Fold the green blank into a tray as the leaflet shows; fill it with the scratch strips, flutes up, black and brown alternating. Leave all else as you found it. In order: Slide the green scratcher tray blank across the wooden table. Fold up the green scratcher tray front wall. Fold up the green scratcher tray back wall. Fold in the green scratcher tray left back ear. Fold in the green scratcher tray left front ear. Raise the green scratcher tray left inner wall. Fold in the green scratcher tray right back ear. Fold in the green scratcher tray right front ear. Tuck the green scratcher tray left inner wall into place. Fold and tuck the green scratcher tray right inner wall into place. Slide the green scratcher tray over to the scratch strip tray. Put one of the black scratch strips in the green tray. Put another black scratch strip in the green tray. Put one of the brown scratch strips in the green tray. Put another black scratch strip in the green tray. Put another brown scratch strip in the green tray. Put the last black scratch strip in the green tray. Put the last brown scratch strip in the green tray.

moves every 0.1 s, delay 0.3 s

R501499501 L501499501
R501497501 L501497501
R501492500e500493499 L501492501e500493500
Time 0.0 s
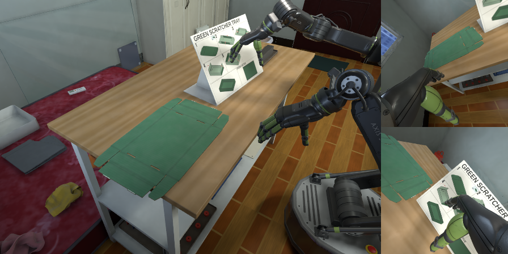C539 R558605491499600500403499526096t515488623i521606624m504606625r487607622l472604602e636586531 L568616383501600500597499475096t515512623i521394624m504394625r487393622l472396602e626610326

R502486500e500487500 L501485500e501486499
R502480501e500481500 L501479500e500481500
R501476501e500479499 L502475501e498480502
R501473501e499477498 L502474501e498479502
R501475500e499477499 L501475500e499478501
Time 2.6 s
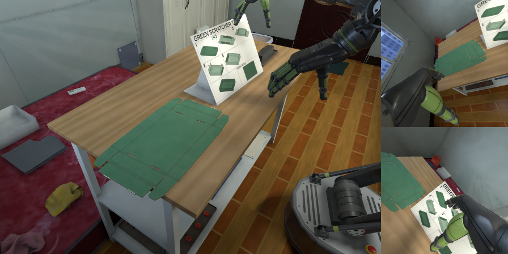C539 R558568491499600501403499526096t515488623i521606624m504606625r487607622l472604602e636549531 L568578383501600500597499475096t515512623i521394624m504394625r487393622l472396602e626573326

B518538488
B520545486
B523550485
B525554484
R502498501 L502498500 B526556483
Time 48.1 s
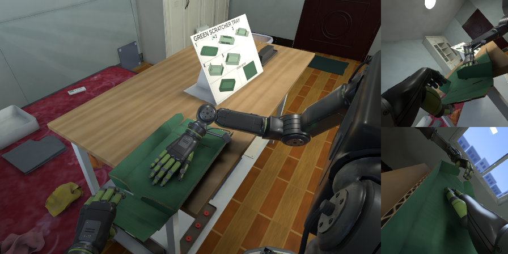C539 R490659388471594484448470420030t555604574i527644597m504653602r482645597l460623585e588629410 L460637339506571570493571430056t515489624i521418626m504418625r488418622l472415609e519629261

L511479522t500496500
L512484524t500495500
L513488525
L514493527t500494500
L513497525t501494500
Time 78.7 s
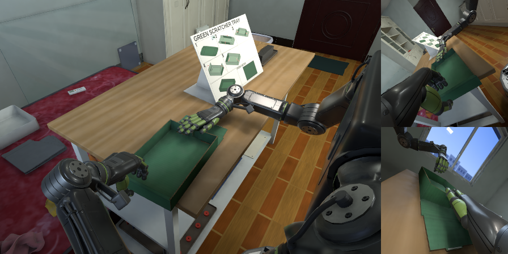C539 R512654427465585460429449451029t552605575i526643596m504654602r482644599l460624583e607627422 L468632353511597523457525414036t515479624i521428625m504428625r488428621l472425610e496614270

Rt498501501l501492508 L501510501
Rr498498503l501492508 L501513500
Rt498501501r498499502l501492509
Rt499500500r499498503l502492509 L501509501
Rr500497503 L501500501
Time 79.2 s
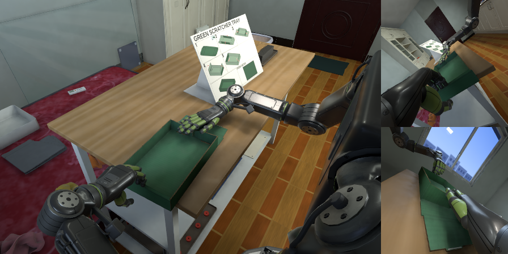C539 R512654426465585460429448451029t551605574i526643596m504654602r482643599l459624583e607627422 L468637351517592535459539418037t515479624i521427625m504427625r488428621l472425610e500618268

Rr500498502l502491509 L501489501m500502501
Rt503498500l502491510 L501480501i500501501
Rr499497503l501490510 L500478500
Rt504498500 L501487500
Li500500499
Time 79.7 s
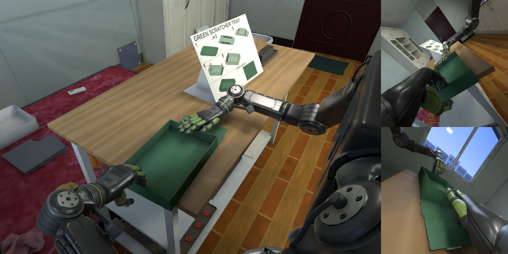C539 R512654427465585460429448452028t551605574i526643596m504654602r482645598l460624584e608627422 L468636351517592534459538417036t515479624i521428625m504428625r488428621l472425610e500617268

L500499500
Rt503499500l501489510
R502506497t501500500 L502499501499499500500t500502500i500497500m500497499r500498500l500498500
R502501497t502499500r499499502 L506497504498496500500
R502492499t500500501 L511496508497491501500r500498500
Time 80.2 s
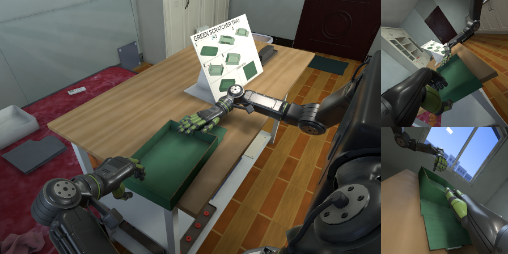C539 R512654427465585460429448452030t553604574i526643596m504654602r483644598l460624584e607627422 L468630351517593534459538417036t515479624i521428625m504428626r488428621l472425610e498615268

R503474505500498497500t499501501r499500500l501489510 L517495512495486502500
R505459515499499501500r500501498l500498502 L521493514494483502500
R509457528498501507500t501500500l499506495 L524492515494482501500
R512465537497502512500r501502498l499508493 L524492515494482501500
R513470541497502514500l499507494 L523493516494482501500
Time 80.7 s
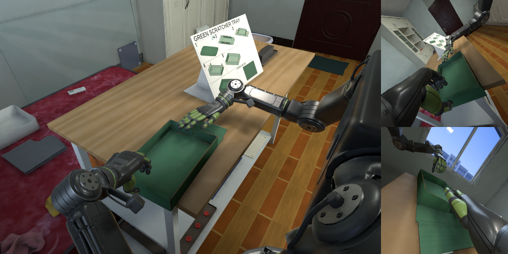C539 R513647428467585460429449451030t555604575i526643596m504654602r482643600l461613594e608625424 L473628356510595530472531409040t515481624i521426625m504425625r488425621l472424610e500617266

R512474540498503514500l500504496 L522494516495482501500
R509479532498503512500 L521496514496482500500
R506485520498501508500l500502498 L520498511497481499500
R503492509r500500499l500502498 L519501509498481499500
L518502509499481499500
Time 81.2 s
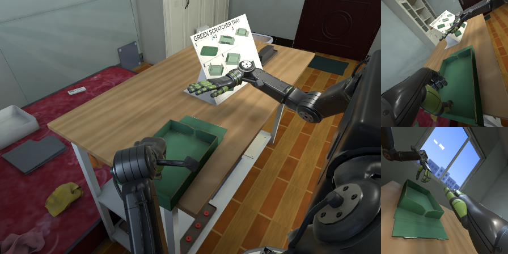C539 R518629449447574458441432457030t556604575i526643596m504654602r482645598l460622586e608620431 L485625364499598521503521402040t515481624i521426625m504425625r488425621l472424610e502619267

Rr500500499l500501498 L518501510499481500500e516515525
Rl499501498 L518501510498481500500
L519502510498481499500
Rl499501498 L518501510499481499500
Rr500500501 L518501509499481499500
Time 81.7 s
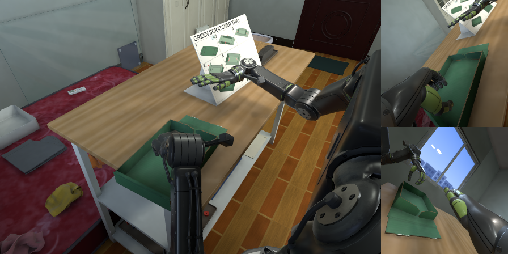C539 R518627452444570457444429458030t556604575i526643596m504654602r482645597l461623586e607618432 L495626371493598517538518409040t515481624i521426625m504425625r488425621l472424610e508626278

L519501509498481499500e508502529
Rl500502498 L519501510498482500500e504498529
R500498499 L516507510498483500500e510501525
L513524507499486499500e517507508
Rl500502498 L509537503499491500500
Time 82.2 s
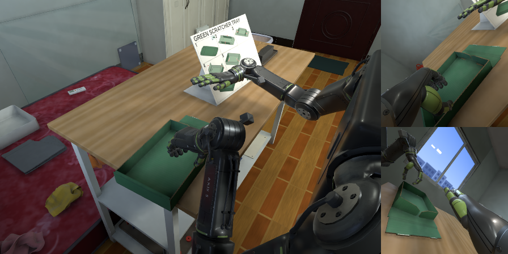C539 R519627452444570457444429458030t556604575i526643596m504654602r482645597l460621588e607618432 L505627376490599511568515428040t515481624i521426625m504425625r488425621l472424610e516631293

Rl500501498 L503535500
L500525499
L500512499
Rl500501499
hold
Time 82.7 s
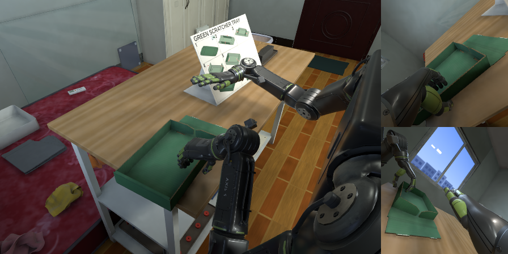C539 R519626452444570457444429458030t556604575i526643596m504654602r482645598l460623586e607618432 L509641379488599508579514441040t515481624i521426625m504425625r488425621l472424610e523634296

Rl499502498
Rl499502498
hold
R501498498 L500498498
hold
Rl500499501
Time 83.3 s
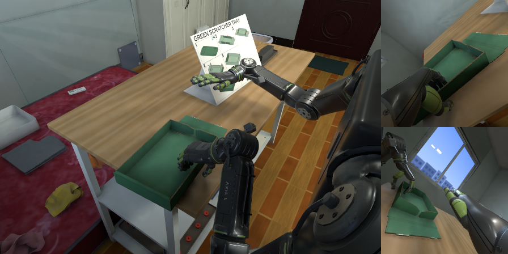C539 R519627452444570457444429458030t556604575i526643596m504654602r482645598l460623585e607618432 L509643379488599508579514441040t515481624i521426625m504425625r488425621l472424610e523634294

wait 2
Ri500499501
Rt514488507i499494508m500496504r500499501
Rt523462524i497482518m500485513r501492507l501498503
Rt510431541i496474521m500470519r503482515l504494507
Rt472411544i496474518m500466518r504476517l508488513
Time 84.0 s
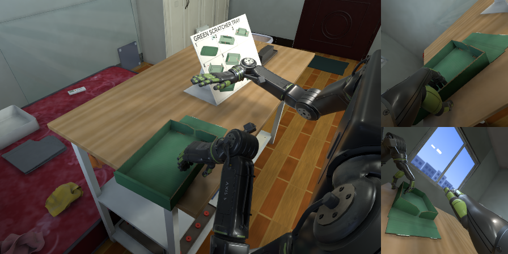C539 R519626452444570457444429458030t556604575i526643597m504654602r482645598l460623585e607618432 L509643379488599508579514441040t515481624i521426625m504425625r488425621l472424610e523634294

Rt441417528i497479511m500468511r504473516l510487512
Rt447448510r502480510
Rt469473498r501487505
Rt489490497l502495504
Rt496508500i500492500m500491500r500489500l502490506 Lt500495500i500504500m500504500r500505500l500504500
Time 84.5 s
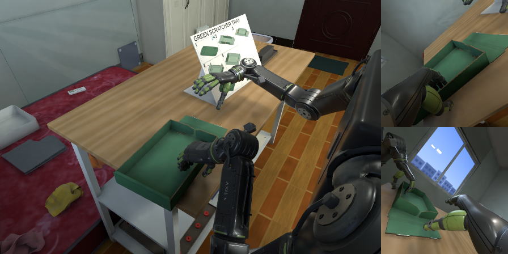C539 R519626452444570457444429458091t536504626i521608623m504612625r487616619l469611598e607618432 L509643379488599508579514441040t515481624i521426625m504425625r488425621l472424610e523634294

Ri500489500m500487500r500487500l502488507 L500499497
Rt499515501i500489500m500488500r500488500l501491505 Li500504500m500504500
Rt500512500i500489500m500488500r500487500l501493503 L499500497500501500500t500496500i500504500m500504500r500505500l500505500
Rt500511500i500489500m500488500r500487500l500490503 L499500497i500504500m500504500r500505500
R502501497t500504500i500495500m500489500l500490502 L499499497t500497500i500504500m500504500l500505500
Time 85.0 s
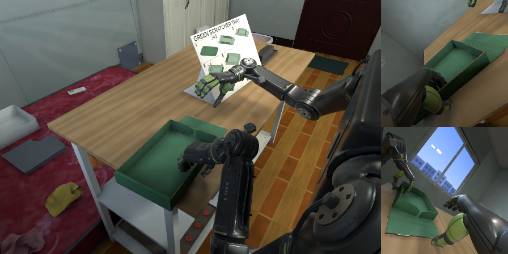C539 R519626452444570457444429458083t515498625i521594625m504597625r487597621l472598606e607618432 L509643379488599508579514441033t515477624i521429625m504429625r488429621l472427610e523634294

R504503495t500504500i501496500m500495500l500492501 Lt500497500i500504500m500504500r500505500l500506500
R506505493t500501500m499500500r500498500 Lt500497500i500504500m500504500r500505500l500506500
R507506492t500510500i500494500m500499500 Lt500497500i500504500m500504500l501506500
R508507492t500499500i500499500m500499500 Lt500496500i500504500m500504500r500505500l501506500
R508508491t500510499i500494499m500495499 Li500504500m500504500r500505500l500506500
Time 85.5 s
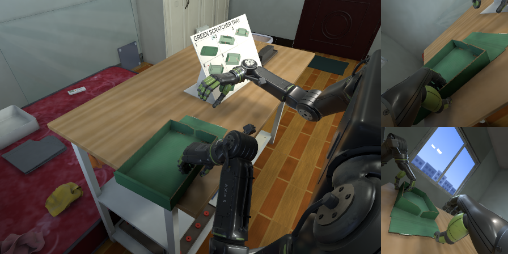C539 R520628451444571457444429458059t515510625i521584625m504583625r487583621l472585609e608619432 L509643378489599508579514440023t515473624i521435625m504434625r488436621l472434610e523634293

R507508491500501500500t500497500i500502500m500499500 Lt500496500i500504500m500504500r500505500l500506500
R507507492 L500497499500500499500t500496500i500504500m500504500r500505500l500506500
R508507492 L498489500498500495500t500496500i500505500m500504500r500505500
R508507491i500501500 L496482502495500491500t500496500i500505500m500504500r500505500
R508508491 L496479503494500489500t500496500i500505500m500504500e488489527
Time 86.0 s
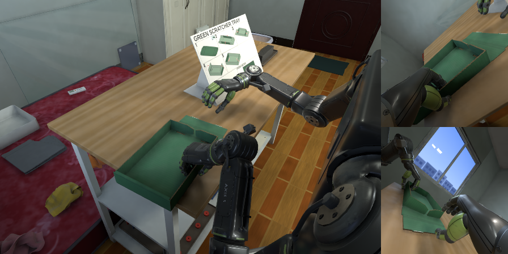C539 R524633447443571458443429458050t515515624i521580625m504581625r487583621l473584609e613622428 L509643378489599508579514440012t515468624i521441625m504440625r488444622l472443610e523634293

R507507493 L495479503494501489500t499496500i500505500m500504500e482485524
R505505494 L494479503494501490500t499495500i500504500m500504500e479482522
R503503495 L495482503495500491500t500497499i500502499m500499500r500502500l500502500e481483519
R502501497 L497489501t502481492i499510495m500503498e489490510
R501499498 L499495499499500498500t504468483i498518491m501506496
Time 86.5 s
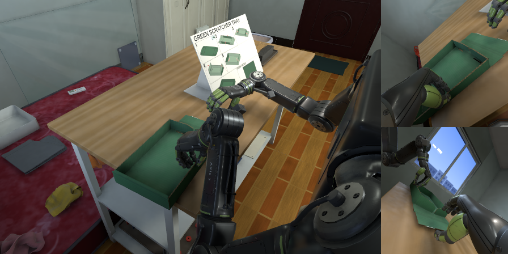C539 R528637444443571458443429458055t515512625i521582625m504582625r487583621l473584609e618625425 L507634379506600498579494439002t515463625i521446626m504446625r488449622l473447610e518630303

Lt505463478i498523488m501509495
Lt505465480r501506497
Li497524487m500509495r501507496l500501500
Li498525487m500510495
L500500499r501505498
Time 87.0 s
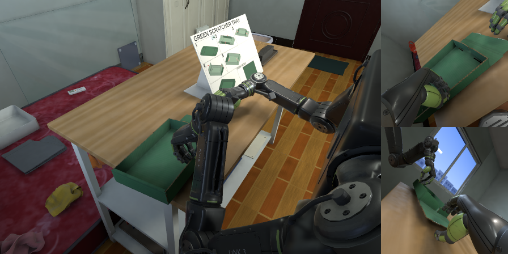C539 R529638443443571458443429458055t515512625i521582625m504582625r487583621l473584609e619626424 L506630380512599495579487440000t516458623i522446626m505447624r488450622l472449610e512625308

Li498526487r500501500l500501499
L501500498
hold
Lt505472483i498522489l500497500
L500499499
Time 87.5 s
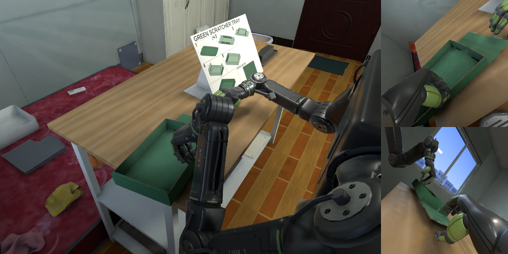C539 R529638443443571458443429458055t515512625i521582625m504582625r487583621l473584609e619626424 L506630380512599494579487440000t516452621i521449625m505450623r488454620l472450609e512625308

L501499499502500503500t504479488i498517492m500503498r500496500l499495501
L502500498504499506500t502500498i500501497m499492501r500488501l499489501e495500492
L503500497504499508500t500521504i500486500m499485502r499478502l500481501
L503499497504499508500t500527504i500485500m499480502r500482501l500486500e493498490
L504500497505499507500i500485501l501492500
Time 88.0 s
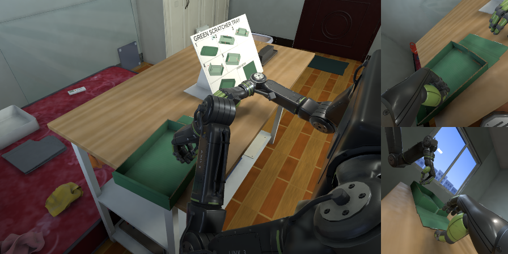C539 R529638443443571458443429458055t515512625i521582625m504582625r487583621l473584609e619626424 L506631380510599496579490440000t515451620i521446626m505450623r488453620l472446609e513625307

L503500498505499507500i500492500r500492500l501494499
L504501497504499508500
L503500497504499508500t500501500
L502500498503500505500l500499500
hold
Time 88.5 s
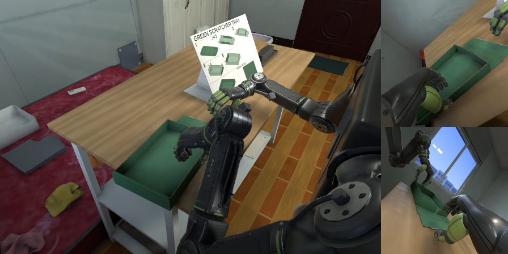C539 R529638443443571458443429458055t515512625i521582625m504582625r487583621l473584609e619625424 L507631379495600504581507441033t515477624i521429626m504429625r488430621l472428610e510626302

L501505499
L500512499
L500516498
L500517498
L500518499
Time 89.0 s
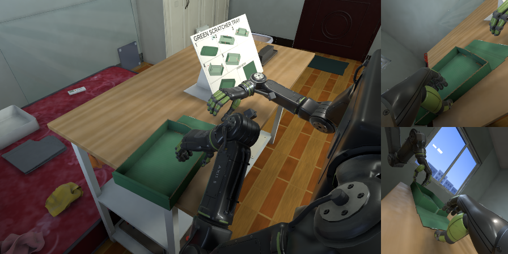C539 R529638443443571458443429458055t515512625i521582625m504582625r487583621l473584609e619625424 L508633379489599508580513441034t515478624i521429625m504429625r487428621l473426609e511627299

L500517499
L500512499
hold
hold
hold
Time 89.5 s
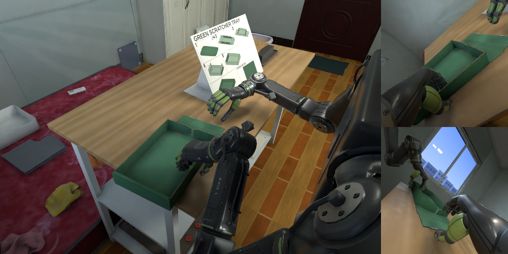C539 R529638443443571458443429458055t515512625i521582625m504582625r487583621l473584609e619625424 L508643379489599507580513441034t515478624i521429625m504429625r487428621l473426609e514629294

hold
hold
L500498499
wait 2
L500499498t500498500i500503500m500502500r500502500l500502500
Lt500495500i500505500m500505500r500504500l500505500
L500500498i500505500r500504500
L500500498t500496500i500505500m500505500r500504500l500505500
L500500498500500501500t500496500i500505500m500505500r500504500l500505500
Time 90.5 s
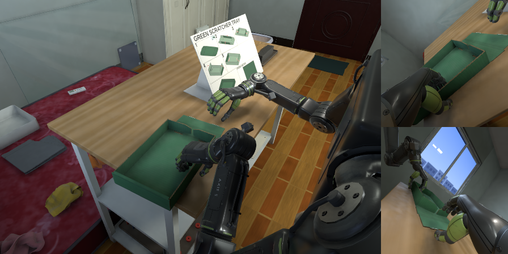C539 R529638443443571458443429458055t515512625i521582625m504582625r487583621l473584609e619625424 L508643379489599508580513441032t515477624i521430625m504430625r487429621l473427609e514629293

Lt500496500i500505500m500505500r500504500l500505500
Lt500496500i500506500m500505500r500504500l500505500
Lt500496500i500506500m500505500r500504500l500505500
Lt500496500i500506500m500505500r500504500l500505500
Lt500496500i500506500m500505500r500504500l500505500
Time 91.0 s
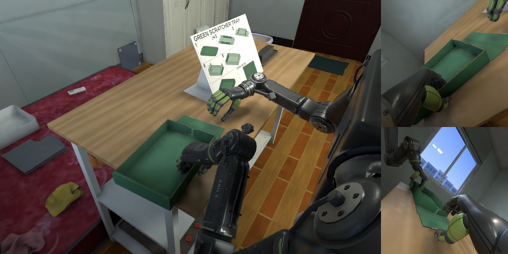C539 R529638443443571458443429458055t515512625i521582625m504582625r487583621l473584609e619625424 L508644379488599508580514441017t515470624i521438626m504438625r487435621l472435609e514630293

Lt500496500i500506500m500505500r500504500l500506500
Lt500496500i500506500m500505500r500504500l500506500
Lt500496500m500505500r500504500l500505500
Lt500495500i500502499r500505500
Lt501486495i499510496m501503498r500510500l500505500
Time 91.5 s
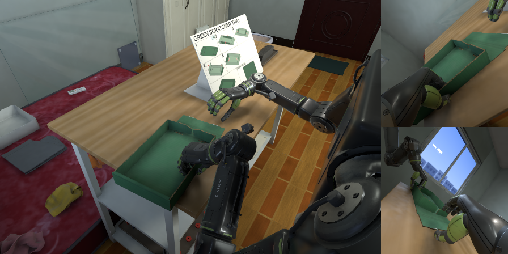C539 R529638443443571458443429458055t515512625i521582625m504582625r487583621l473584609e619625424 L508644379488599508580514441004t515465624i521446626m504445625r487441621l472443609e514630293

R500499499 Lt503472487i498518492m501506496
R499499500 Lt505462477i498525487m501509493
R497499500500499500500 Lt505464478i497525487m501510494r501506497
R496499501 L500497499500500499500t504464479i496526487m501511495r502507497
R496499501500499500500 L498490500498500495500
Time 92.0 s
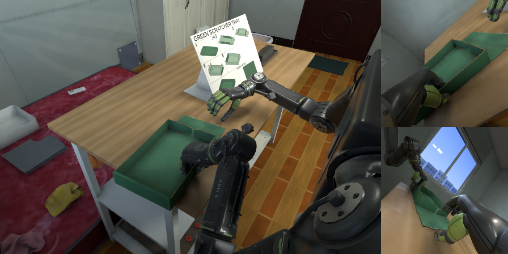C539 R529638443443571458443429458055t515512625i521582625m504582625r487583621l473584609e619625424 L508644379488599507580514441000t516461624i522448626m504449625r487451622l472450610e514630293

R497498500 L497483501496500492500
R497498500501499500500 L496480501495500490500
R498499500 L495479502494500489500e489488522
L494479503494501489500e482482521
L494480503495501490500e480481518
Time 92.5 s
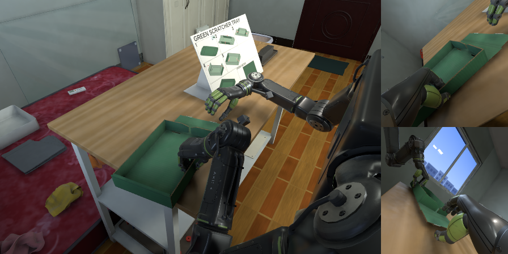C539 R526638444444570457444429458055t515512625i521582625m504582625r487583621l473584609e616625425 L507639379497600504581505441000t516460623i521448626m505450625r488453622l472451609e513628296

L497488501497500494500e488488511
L499495499
L500498499
hold
R499499498
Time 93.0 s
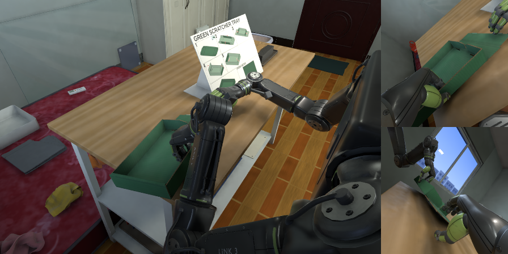C539 R526638444444571457444429457055t515512625i521582625m504582625r487583621l473584609e616625425 L505631380513599495580487441000t516460623i521448626m505450625r488453622l472451609e505621305

R493499494500499500500
R487498488500497500500
R485498486500497500500
R485499486500497500500
R485498486500497500500
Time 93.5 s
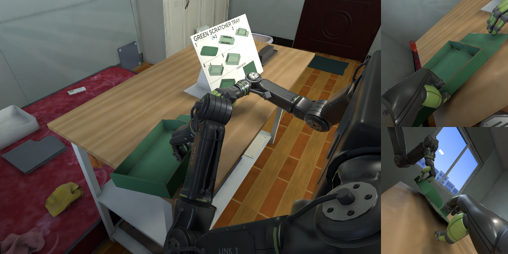C539 R524638443445571456445429456055t515512625i521582625m504582625r487583621l473584609e615625425 L505631380513599495580487441000t516460623i521448626m505450625r488453622l472451609e505621305

R487498486 L501500498500501501500
R497497487500501500500 L503505495502502504500e496500489
R509496488500504500500 L506510492504504507500e496503480
R515496489500506501500e526506490 L507513490505506507500
R515496489500506501500e526506490 L507513490505506507500
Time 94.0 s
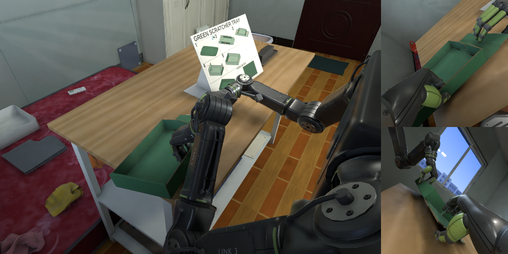C539 R516638435447571453446429454055t515512625i521582625m504582625r487583621l473584609e609626424 L505631380511599496580488441000t516460623i521448626m505450625r488453622l472451609e505621305

R514496489500506500500e523506488 L507514490505505508500
R514496489500506500500t500501500 L507515491505505508500
R514496489500505500500 L506514491505506507500
R512494490500505500500t500501499 L506513491504506507500
R502487493 L504511494
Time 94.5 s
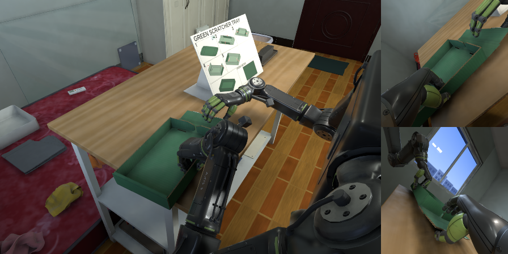C539 R524636430442571460442429460056t515511625i521582625m504582625r487583621l473584609e621629418 L508639376497600504574505432000t516460623i521448626m505450625r488453622l472451609e505624293

R492479494 L502510497501501501500t503464480i497527486m500508495
R485476495t500502500 L500508498500500500500
R483477493t500504500
R482479490
R481482488t500506500
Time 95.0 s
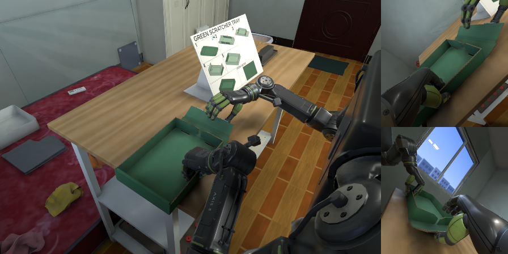C539 R525629427439570463440429463058t515509624i521582625m504582625r487582621l473584609e627630415 L510644374490599511568515428000t517460623i521448626m504451624r488454621l472451609e507626283

R479485486
R478487485t500507501
R478491484
R479494484
R487497489
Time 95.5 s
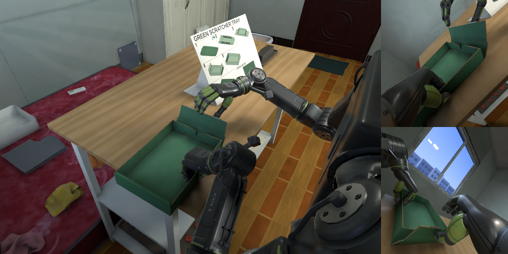C539 R515620421440570463440429463057t515510624i521582625m504582625r487582621l473584609e620629418 L510644374489599511568515428000t517460623i521447626m504451624r488455621l472451609e507626283

hold
hold
Rt500502499
hold
R500499499t500501499
